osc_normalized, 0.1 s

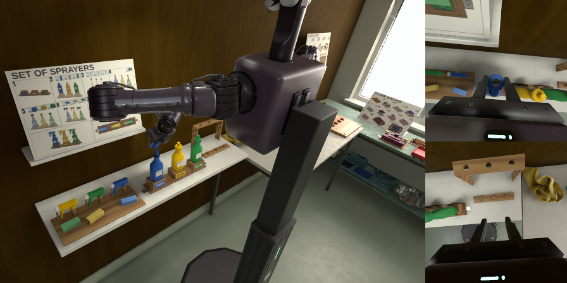R 413 -299 1052, 18 0 -98, -1 -100 0, 40. L 460 174 1036, 52 0 -86, -1 -100 0, 35. Base. Camera -351 731 1691, 55 -65 -53, -70 -70 13

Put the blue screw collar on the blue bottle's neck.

[0.000, 0.000, 0.000, 0.000, 0.000, 0.000, 0.27, -0.033, 0.003, -0.009, 0.000, 0.000, 0.000, 1.00, 0.000, 0.000, 0.000]
